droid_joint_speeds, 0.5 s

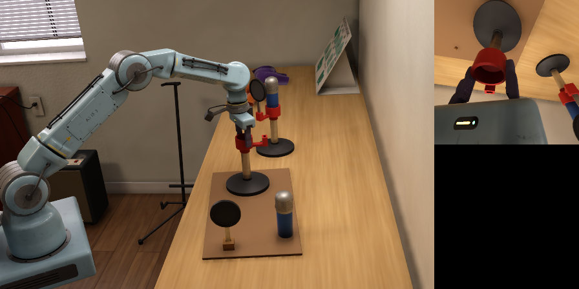R joints -12 52 -6 62 -17 78 -16, 706 105 172, 0 0 -100, -1 100 0, 53. Torso joints 527. Base. Camera 167 -1253 851, 29 85 -43, 93 -36 -10

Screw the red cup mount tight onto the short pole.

[-0.14, 0.16, -0.51, -0.25, 0.38, 0.21, 1.83, 0.44, 0.000, 0.000, 0.000, 0.000]
